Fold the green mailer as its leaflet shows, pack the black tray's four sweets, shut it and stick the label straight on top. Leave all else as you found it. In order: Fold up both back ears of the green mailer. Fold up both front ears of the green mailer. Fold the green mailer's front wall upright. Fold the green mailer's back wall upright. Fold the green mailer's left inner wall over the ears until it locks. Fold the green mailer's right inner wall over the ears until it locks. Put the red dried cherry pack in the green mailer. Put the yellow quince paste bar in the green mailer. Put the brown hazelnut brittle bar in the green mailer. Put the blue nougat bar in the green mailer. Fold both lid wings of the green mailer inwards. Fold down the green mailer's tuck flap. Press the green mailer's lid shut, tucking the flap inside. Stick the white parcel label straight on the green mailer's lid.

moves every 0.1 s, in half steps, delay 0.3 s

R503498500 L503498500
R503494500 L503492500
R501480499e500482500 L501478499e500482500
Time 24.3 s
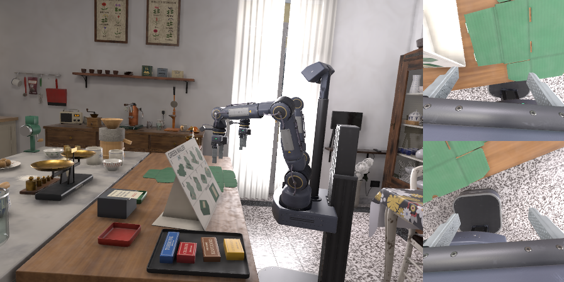C508 R553574717500600500528500596110e630504724 L513576621500600500528500596110e579506582

R501464499e497464500 L501464499e499464501
R501458499e497456500 L501460499e499456501
R503466500e497462500 L503466500e497462500
R503480500e499478501 L501480501e497478500
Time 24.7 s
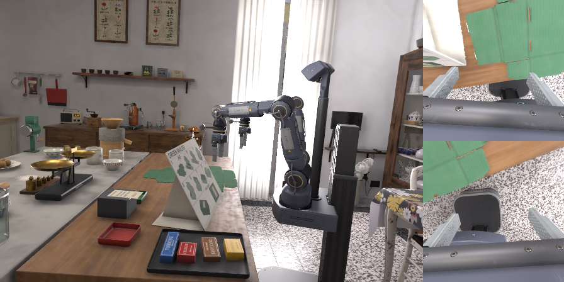C508 R553570717500600500528500596110e631500724 L512571621500600500528500596110e580502582

hold
hold
hold
R501498499
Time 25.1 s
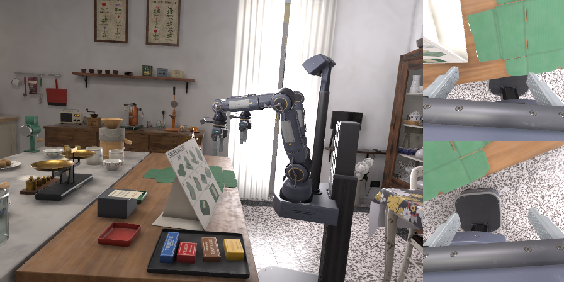C508 R553565717500600500528500596110e630495724 L512567621500600500528500596110e579496582

hold
B499496505
B498486516
B496473532
B494461546
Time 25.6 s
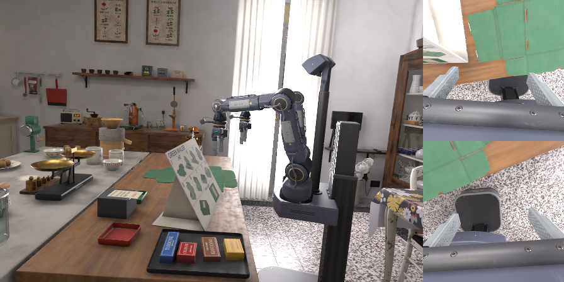C508 R553565716500600500527500596110e630495725 L513567621500600500527500596110e580497582

B493451558
B492444565
B492442568
B493442570
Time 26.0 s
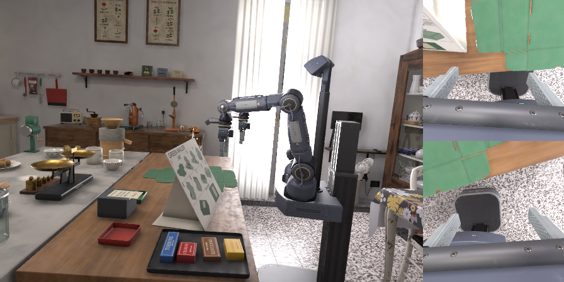C508 R551565720500600500514500599110e626495738 L523567620500600500514500599110e595496590

B493446565
B493453556
B494462545
B497476529
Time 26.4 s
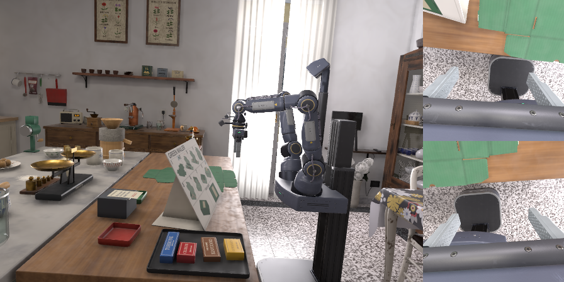C508 R546565724500600500494500600110e616495757 L539567621500600500494500600110e615497606

B498489514
hold
hold
hold
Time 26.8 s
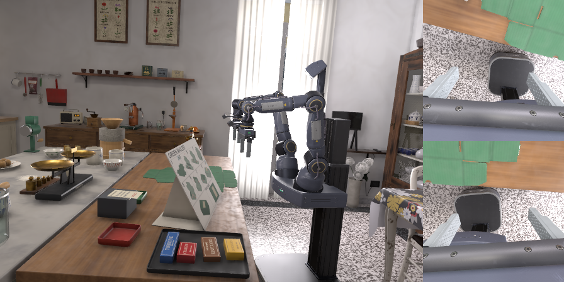C508 R543566726500600500484500599110e609495765 L547567622500600500484500599110e624497615

L503498503
hold
hold
hold
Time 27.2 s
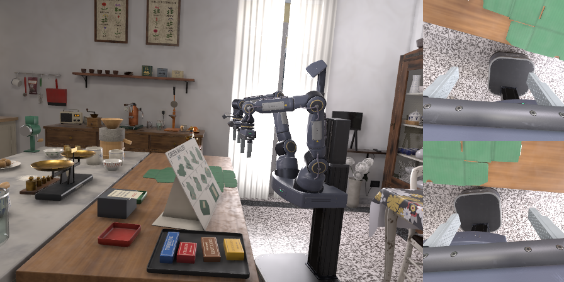C508 R543565725500600500484500599110e610495765 L547567622500600500484500599110e624497615

R467528482500506511490 L465526521500506511490
R432556463497510523500 L426552542497510523500
R419566456497512525500 L411562550497512525500
R421564455499512527500 L412558551499512527500
R422566453497512528500 L414560550499512527500
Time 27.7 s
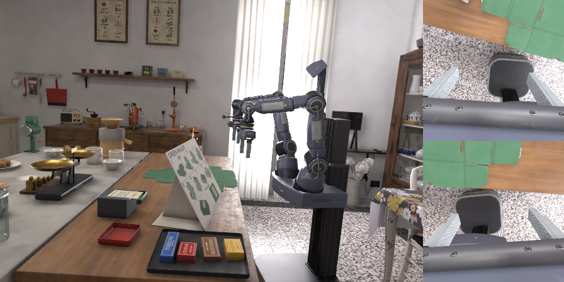C508 R538570723494600500487499599110e605496763 L541571625495600500487499599109e619498616

R424570458497512528500 L415564548499512527500
R439582467497510523500 L429578540499510524500
R458594475499506516500 L451592530499506518500
R477588486499504510500 L475590517
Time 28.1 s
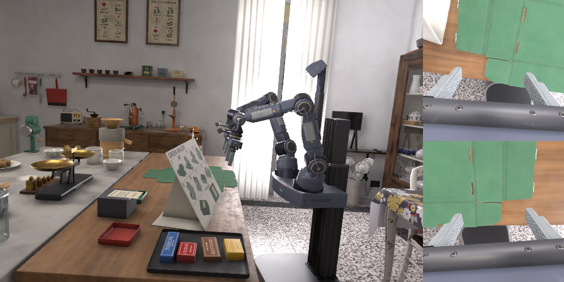C508 R520585713475597500496499600100e592499755 L522585636476597499496500600100e606502619

R493570496 L492572506501502504500
R503538500 L501538499
L504512499
hold
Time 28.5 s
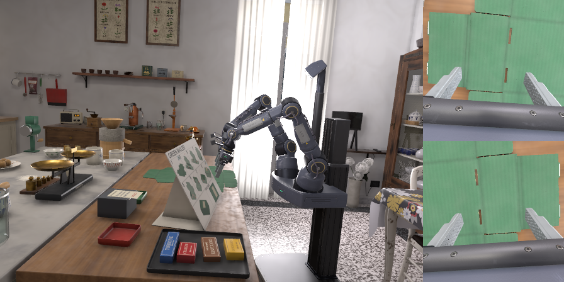C508 R512603708466594500501500600100e582503747 L512603641466594500500500600100e596507622

R500498500
hold
hold
hold
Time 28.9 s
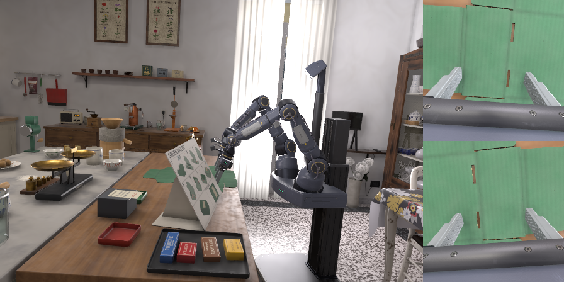C508 R513607708466594500501500600100e582503747 L513607641466594501501500600100e595507622

L503496500
hold
hold
hold
R503512503 L501514501497500500500
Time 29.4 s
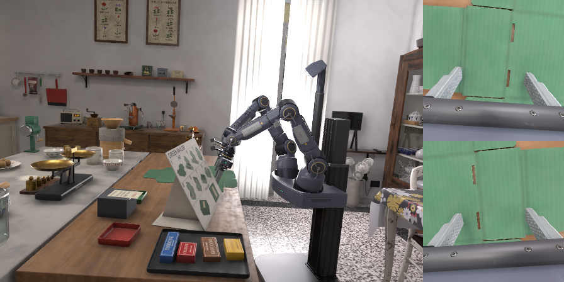C508 R512607708466594500501500600100e582503747 L513606641466594501501499600100e595507622

R503526503 L501526501
R501524501 L501524501
R506512500500498500500 L506514500
R517508500500494500500 L527506501500496500500
R535508501500490500500 L557506500499490499500
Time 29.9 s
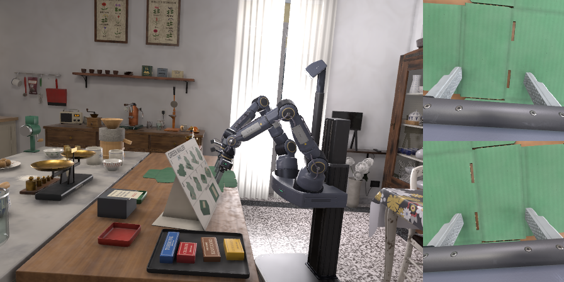C508 R512610709466594500501500600100e580504745 L512610641466594499501501600100e593508623

R559508500500484497500 L592506501499486499500
R571508500500482497500 L615506501500482497500
R565508500500484497500 L606506501500482497500
R548506500500488497500 L578504501500486497500
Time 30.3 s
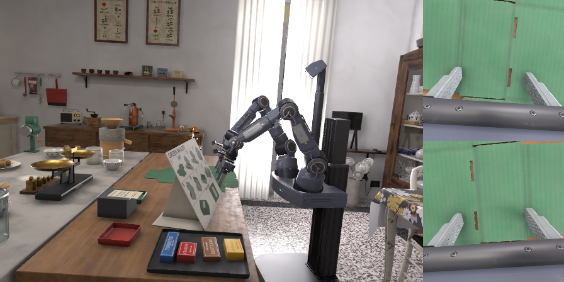C508 R516610709465593498495500600100e583502747 L520610641465593498495500600100e600503625

R528496500500492497500 L542494500
R506484500500498497500 L510482499
R458474497500504497500 L453472496499504496500
R412474494500506492500 L407474492501506493500
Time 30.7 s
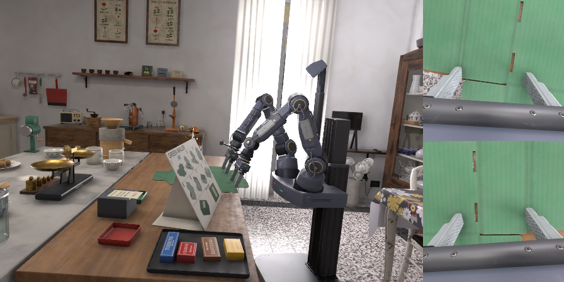C508 R528610708466594495484500599100e588500750 L538610642465594495484500599100e610498628

R395488494499504482500 L390488486506504483500
R404500494499502473500 L398500483508502475500
R412504494499500470500 L407504483508502472500
R415506494499498470500 L412506483508502472500
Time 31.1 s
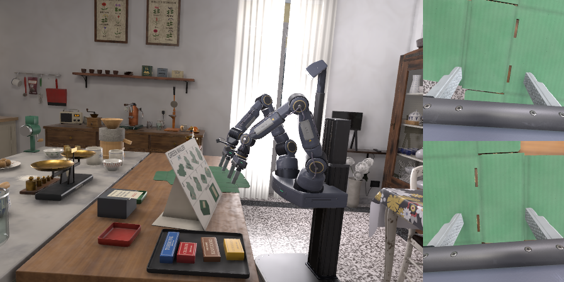C508 R515606707471596496487500599100e579505750 L525606640470595496487500599100e600504625

R428506496499498476500 L428506487508502475500
R446504497499500482500 L443504489506500480500
R470500499499500490500 L467500493503500489500
R489498500500500497500 L489498497
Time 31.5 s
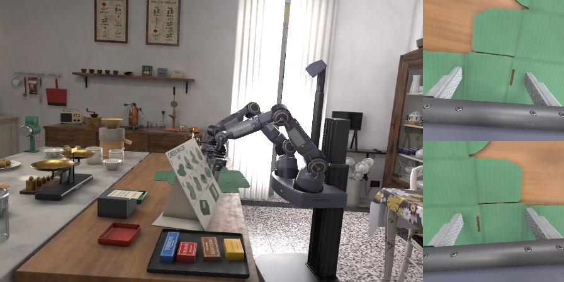C508 R496608706494600495487504599100e561522745 L505607636492600503488496599100e580521624

hold
hold
R496498504500506500500 L486498503501504501500
R492500508500510500500 L472500506501506501500
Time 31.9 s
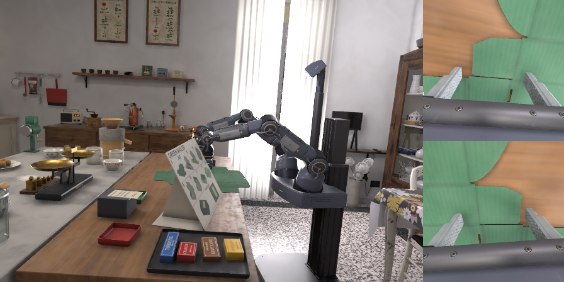C508 R490608706501600494487506599100e557527743 L499608635500600505488495599100e575528625

R494512503 L477512508500504500500
R500520494 L492520511
R503514486 L500514514
R504504482 L501502518
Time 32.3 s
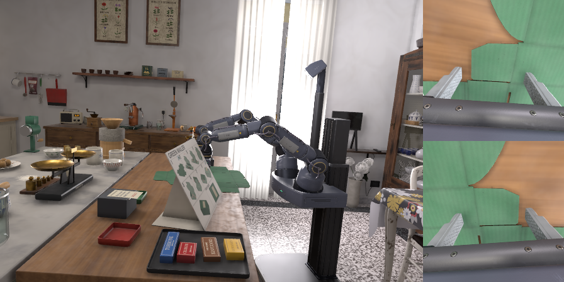C508 R488608707501600494491506599100e556528743 L495608636500600506491494599100e571533626

R504498484 L503496514
R503494494 L503494506
R503484494 L501486507
R504476493 L501476507
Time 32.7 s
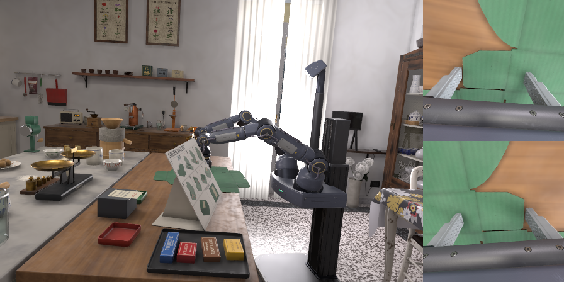C508 R488611704500600495491505599100e556529741 L494611639500600505491495599101e571533628

R504470490 L501470510
R501470493 L501470507
R501472490e500502500 L501472510
R503474492 L503474508
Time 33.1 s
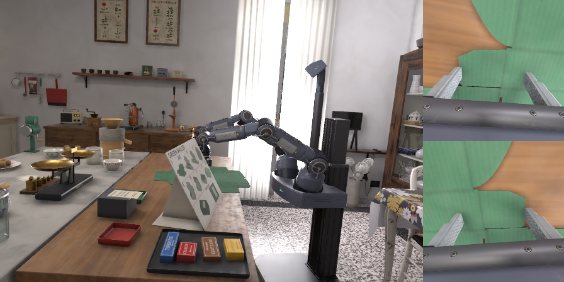C508 R489608703500600494491506599100e557528740 L494607640500600506491494599100e571532629

R503484508 L503484494
R500500520 L504500479
R499532524 L504532473
R501554518 L504556482
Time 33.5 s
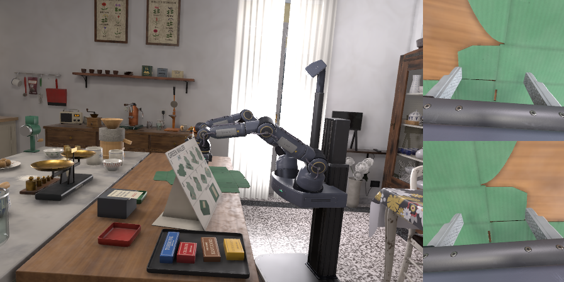C508 R489602702500600494491506599100e557527741 L494602641500600506491494599100e572531629

R503540511 L504542490
R501514504 L503512497
hold
R503498500
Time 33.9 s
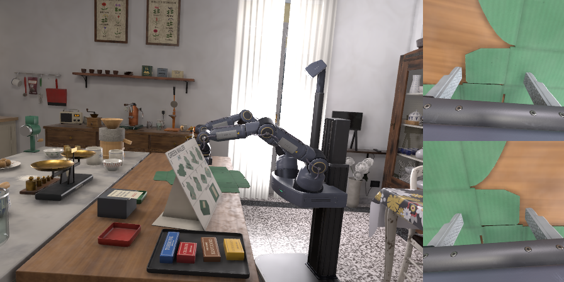C508 R488610706501600494491506599100e556529743 L494610637500600506491494599100e571533627

hold
R503500497 L503502500
R501504493 L503504500
R503502486 L501502507
R504500482 L501500516
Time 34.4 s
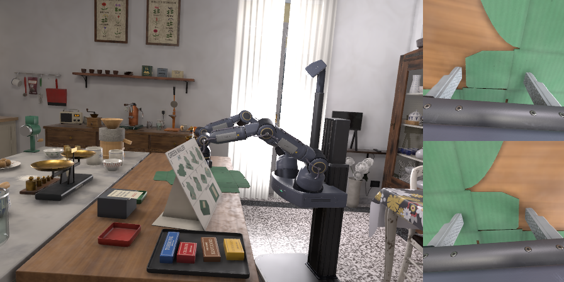C508 R488610706501600494491506599100e556529743 L494610637500600506491494599100e571533627

R503498486 L501496513
R503494494 L503492506
R503484494 L501484507
R504476493 L503478508
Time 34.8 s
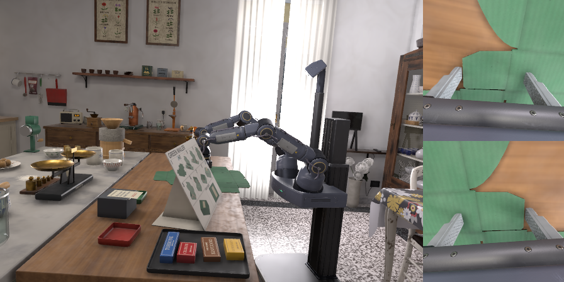C508 R488611704500600495492505600100e555530741 L494611638500600505491495599101e571533628

R504470490 L501472510
R504468487 L501470513
R504470484 L501470516
R504474487 L500472514
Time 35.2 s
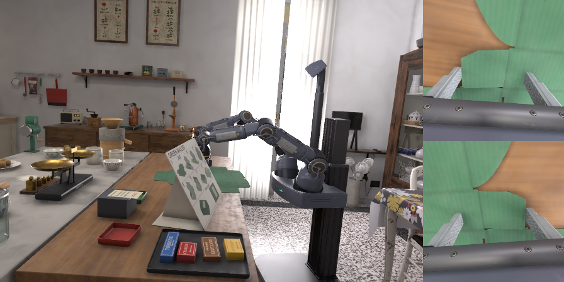C508 R488608703500600495491505600100e556528741 L494608639500600505491495599101e571532628

R503484500 L501484501
R501500516 L504500484
R500530523 L504530476501500501500
R500554520 L503552480
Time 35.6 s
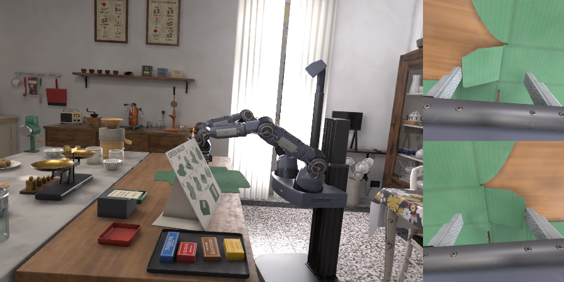C508 R489602702500600495491505599100e557527740 L494602640500600505491495599100e572531629

R500540511 L503542489
R503514506
hold
hold
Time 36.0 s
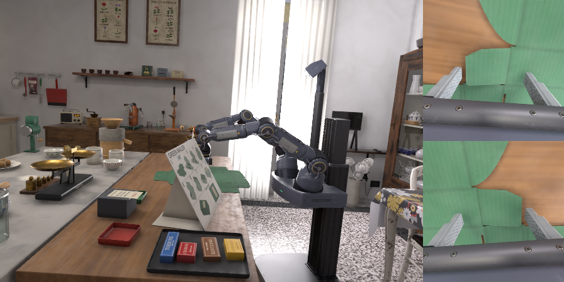C508 R488610706501600494491506599100e556529743 L494610636500600506491494599100e571533627

hold
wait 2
R503496500
hold
hold
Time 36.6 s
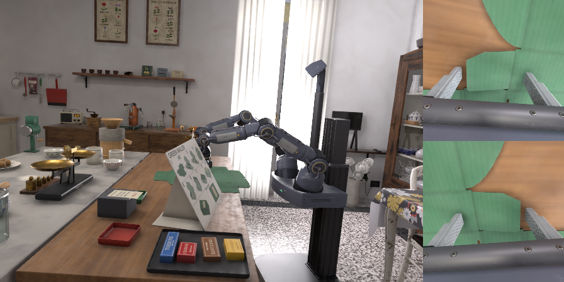C508 R488610706501600494491506599100e556529743 L494610636499600506491494599100e571533627

hold
R503502489 L501502510
R503502480 L501502518
R501496484 L501496516
R503488494 L503488508
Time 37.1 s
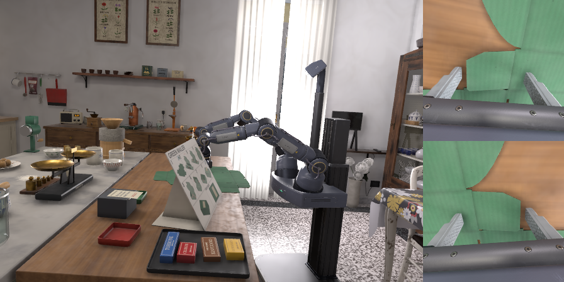C508 R489610706501600494491506599100e556529742 L494610636499600506491494599100e571533627

R504478493 L501478510
R504470490 L501470513
R504464484 L501464516
R504460479497500500460 L501460518503500500460
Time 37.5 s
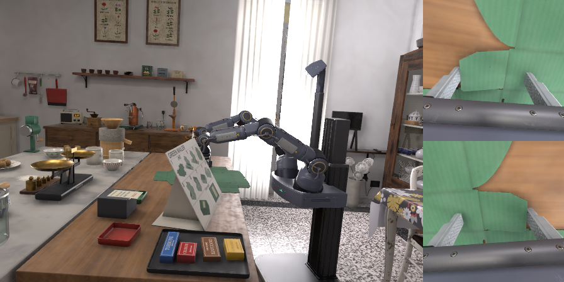C508 R489609703501600495491505599100e556529741 L494609639499600505491495599101e571532628

R506460480489500500460 L500460520510500501460
R503460483482500499460 L501462518517500503460
R503468483479500499500 L500468520523500503500
R504478476476500499460 L500478523524500501460
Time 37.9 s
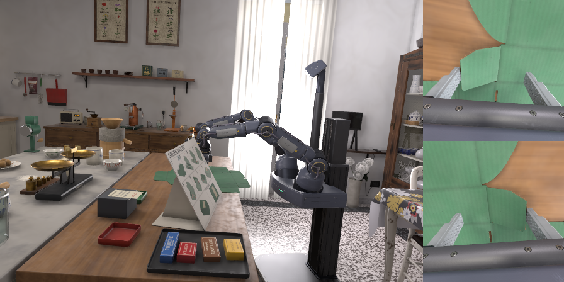C508 R489602700501600493491507599100e558527740 L494601642499600507491493599100e572530629

R506492475473498499470 L501492524525500503460
R504500476472500497500 L500500525528500503471
R504504470472500497500 L500504531530500501500
R506506463470500499500 L499506538531500503500
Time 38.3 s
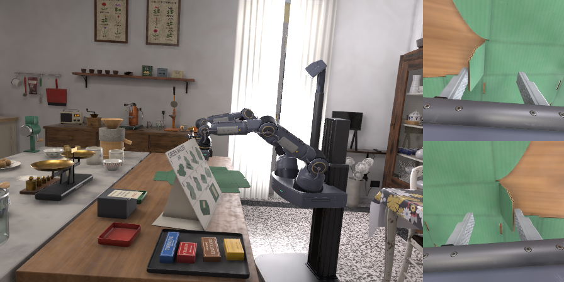C508 R489596695502597476491524597048e558526745 L494596647498597524491476597062e573530625

R506512463470500499500 L500512537528500503500
R506518466472500497500 L500518534528500503500
R504524473475500497500 L500524528524500501500e493532473
R504526479482500499500 L500526520518500501500
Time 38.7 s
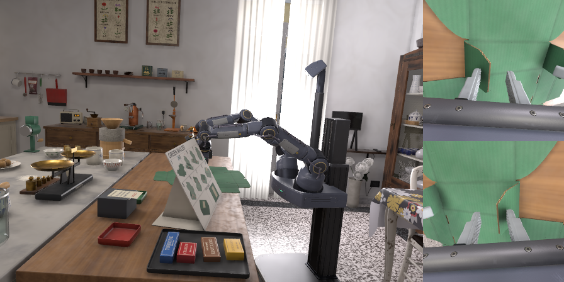C508 R490597688503590456492545589040e556529751 L493597654496589544492455589040e573533619

R503526486490500499500 L501526516
R503522489 L501522510
R503512494 L503514506
R503502500 L501502501
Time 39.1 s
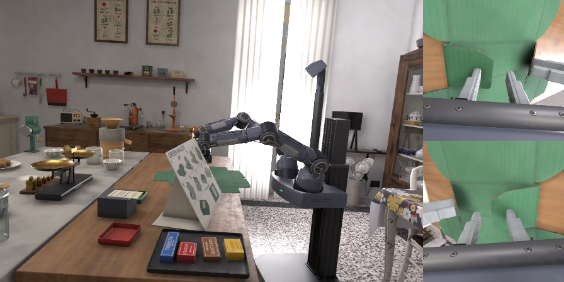C508 R491603683505581442493559581040e554535754 L493603659495581558493442581040e572538615

R501484507 L503484494
R501468516504500501500 L504468484497500500500
R506460534523500503500 L511460469479500499500
R513464549541500504540e521458473 L521464453459500499540
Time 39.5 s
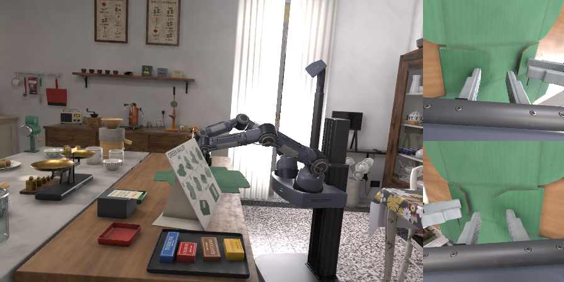C508 R491605682506581441493559580040e554535754 L492605660495581558493442581040e572538615

R530478561552500504540e530450473 L540478443448500496540
R548500565555500504540 L559500443446500494540
R571512565549500504540 L581510448451500496540
R591516559540500503540 L598516456460500497540
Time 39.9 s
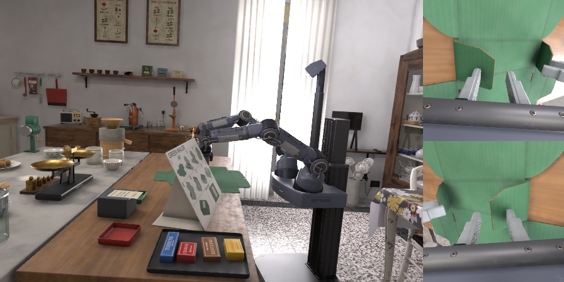C508 R492597690503591459492541591040e559526750 L496597652496591540492459591040e576528620

R610520548524500501531 L616520472475500497540
R619524534510500501500 L624524486490500499535
R624528528 L627528494
R624528525 L627528497
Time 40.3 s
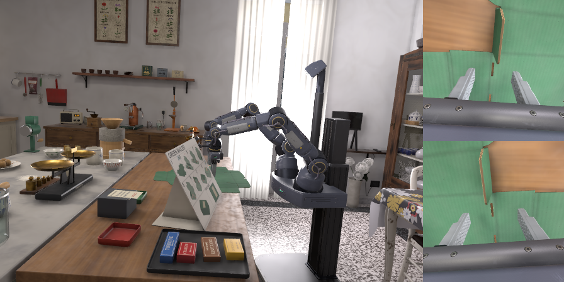C508 R509600704501600491491509599080e571512751 L514600642498600508491492599073e589512622

R603522521 L606522499
R575516516 L578516499
R542508508 L544510499
hold
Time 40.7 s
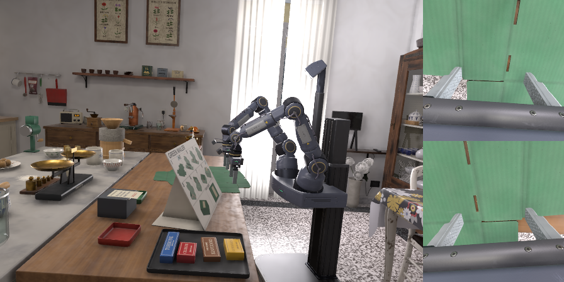C508 R535606710500600493491507599099e585503757 L541606640498600506491494599100e605503618

hold
L501498501
hold
hold
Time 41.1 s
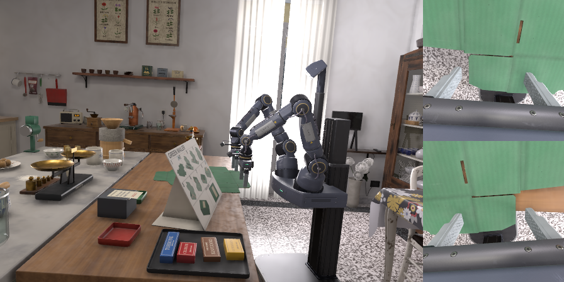C508 R542608711500600493491507599099e588501758 L548608640499600506491494599100e608501617

R503512494 L503510503
R503522489 L504520507
R503516483 L501516513
R504504482 L500504517
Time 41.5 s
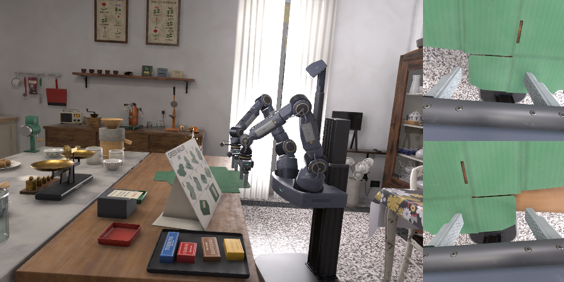C508 R542609711500600493491507599099e587502757 L549609640499600506491494599100e608502617

R504498484 L501496513
R503494492 L501494504
R501486493 L500484506500500500500
R501476493 L501476507
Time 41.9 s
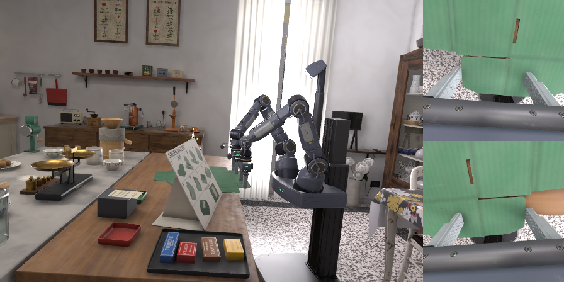C508 R543611708500600495491505599100e585503755 L549611643499600506491494599101e606502619

R504470490 L501472510
R504470487 L501470513
R503472486 L500472517
R503474486 L500476514
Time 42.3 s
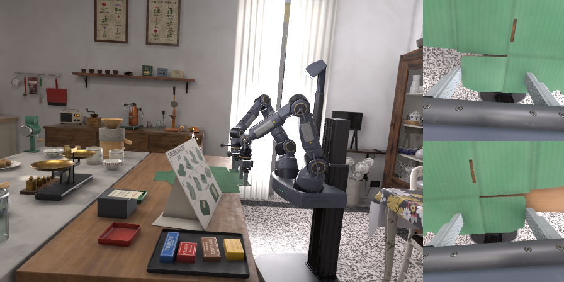C508 R543607708500600494491506599100e587501756 L549607643499600505491495599101e608501619

R501484499 L501484501
R500500514 L503500486
R500530523 L503530477
R500552520 L503554480
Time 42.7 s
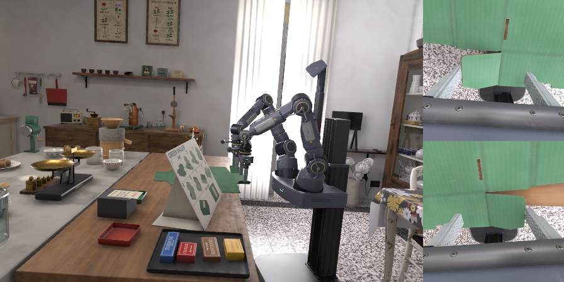C508 R543602706500600494491506599099e589500756 L549602644499600505491495599100e610500619

R500542511 L503542489
R501514504 L503514497
hold
hold
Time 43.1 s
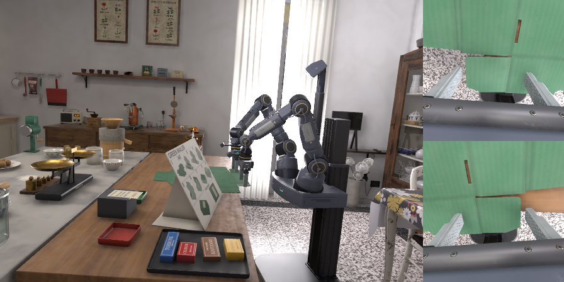C508 R542611710501600493491507599099e586502756 L549610640500600506491494599100e607502618

R501500490 L501500510
R501500482500498500500 L500500520
R501496484 L500496517
R503488492 L501488507
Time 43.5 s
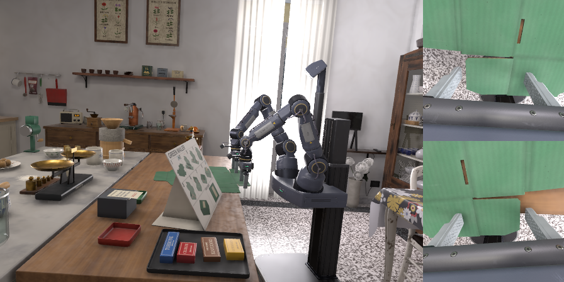C508 R543611709500600493491507599099e585502756 L549610641499600506491494599100e607502618

R503478492500500500500 L500476508
R503470489 L500468511
R504464484 L500466517
R503462480497500500460 L500464520503500500460
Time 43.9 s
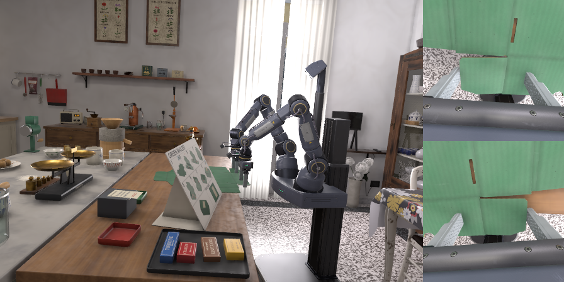C508 R543608707501600494491506599100e586502755 L549608643499600505491495599101e607501619

R503460480489500500460 L501460521510500501460
R503460480482500499460 L500460520518500501460
R503468480479500499500 L500470520523500503500
R503480477476500499460 L500478523524500501500
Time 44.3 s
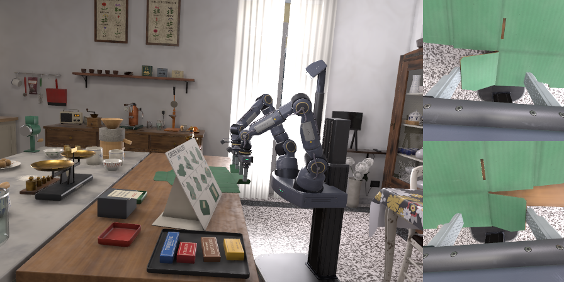C508 R543601704501600491490509599100e589500756 L548600647499600508491492599101e611500619

R504492476473500499467 L500490525525500503460
R506500475472500497500 L499500527528500503465
R506504469470500496500 L497506531531500503500
R506508463470500496500 L499508535531500503500
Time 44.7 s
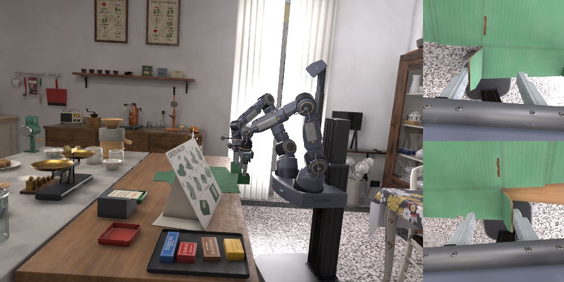C508 R543596699502597474491526596044e592500761 L548596652498597526491474596061e614500615

R506512463470500499500e473522524 L500512537528500503500
R506518466470500499500e470526527 L499518535528500503500
R504524473475500497500 L499524530525500503500
R501526479482500499500 L500526523518500501500
